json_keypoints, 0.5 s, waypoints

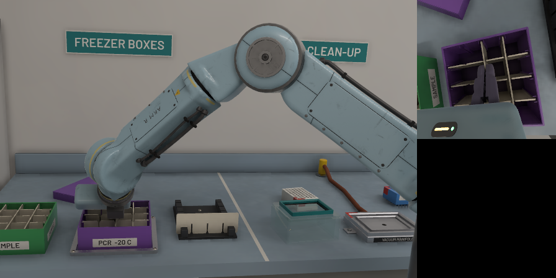R 465 531 48, 68 1 -73, 0 -100 -1, 1. Camera -440 487 419, 96 -15 -23, -15 -99 4
{"arm": {"points": [383.4, 530.4, 136.1, 465.4, 541.8, 48.5, 465.4, 521.1, 48.4]}}

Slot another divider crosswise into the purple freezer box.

{"arm": {"points": [383.3, 531.2, 135.5, 465.3, 548.7, 48.0, 465.4, 514.7, 47.9]}}
